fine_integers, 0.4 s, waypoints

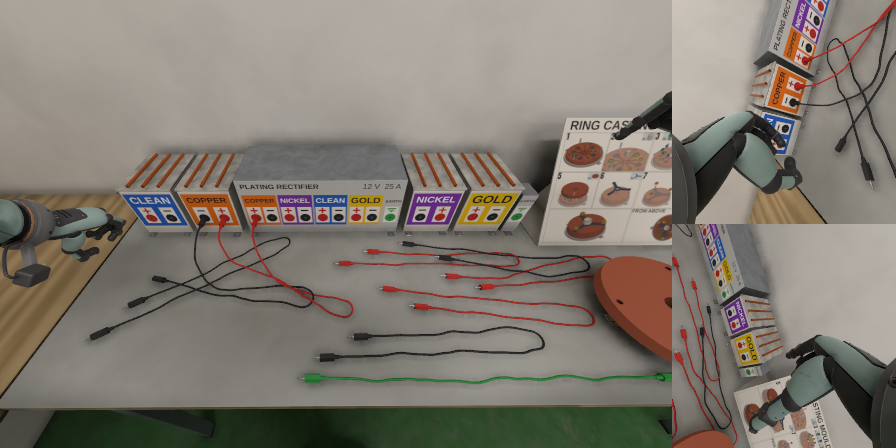R 470 -409 343, 11 -27 -96, 93 36 0, 61, tips 13 -11 103, 13 89 104, 5 37 63. L 473 412 154, 11 29 -95, -93 36 0, 9, tips 14 -24 91, 15 -55 92, 5 -36 63. Base. Head 0 34. Camera 182 0 508, 70 0 -72, 0 -100 0
47021,-40930,34341,16278,23823,-2439,6085,1284,-1063,10322,1305,8885,10391,504,3679,6254,47296,41192,15356,-16289,23627,2623,930,1446,-2390,9075,1467,-5511,9175,493,-3649,6261,0,0,0,1,6002

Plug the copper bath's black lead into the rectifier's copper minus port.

47082,-40929,34304,16281,23832,-2448,6046,1258,-1031,10331,1342,8901,10425,482,3636,6319,49690,39259,5066,-16978,21362,4179,1511,1358,-1965,9075,1382,-5841,9170,488,-3658,6280,1,-4,0,10,6002
